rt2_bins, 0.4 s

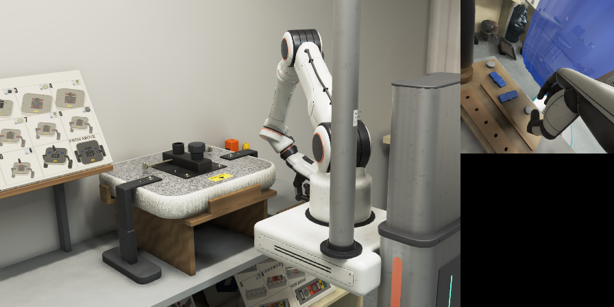R 424 -353 61, -4 -1 -100, -94 -35 4, 17, tips 24 39 155, 24 94 157, 9 62 106, -14 57 94, -30 55 85. Base. Camera -692 1026 748, 72 -64 -27, -67 -74 -3

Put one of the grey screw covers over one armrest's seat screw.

0 128 128 104 128 128 128 223 128 128 128 128 128 128 128 128 128 128 128 128 128 128 128 128 128 128
